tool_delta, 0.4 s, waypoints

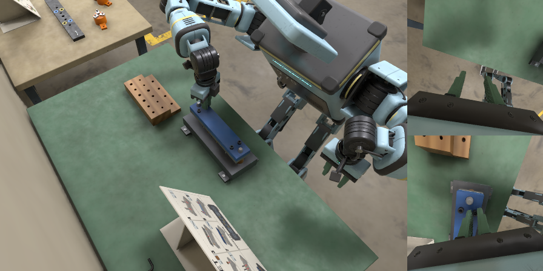R -16 897 749, 0 100 1, 53 -1 84, 11. L 346 855 435, 0 100 -1, -65 1 76, 42. Base. Camera 1028, -2 82 57, 100 3 0

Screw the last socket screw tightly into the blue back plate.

R500499503501499607489 L501500500 B500500500
